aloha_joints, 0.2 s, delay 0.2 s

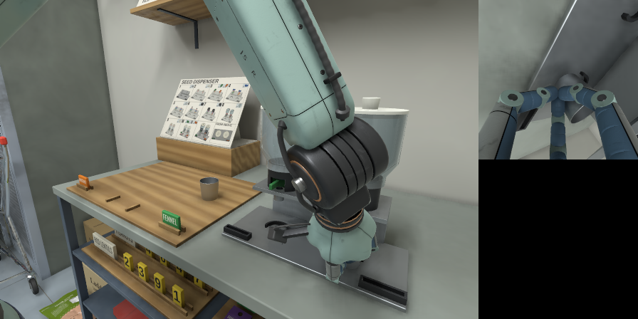R joints 52 35 110 82 32 -122, 414 -376 38, 57 0 -82, 82 -2 57, 1, tips 0 -9 144, 7 4 143, -7 4 143. Torso joints 276. Base. Camera 18 -429 311, 80 54 -26, 56 -83 0
[0.903, 0.616, 1.912, 1.426, 0.564, -2.132, 0.01, 0.000, -0.009, 0.144, 0.007, 0.004, 0.143, -0.007, 0.004, 0.143, 0.276, 0.000, 0.000, 0.000]

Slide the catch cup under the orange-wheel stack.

[0.875, 0.633, 1.871, 1.409, 0.552, -2.084, 0.06, 0.000, -0.013, 0.147, 0.012, 0.007, 0.146, -0.012, 0.006, 0.147, 0.276, 0.000, 0.000, 0.000]
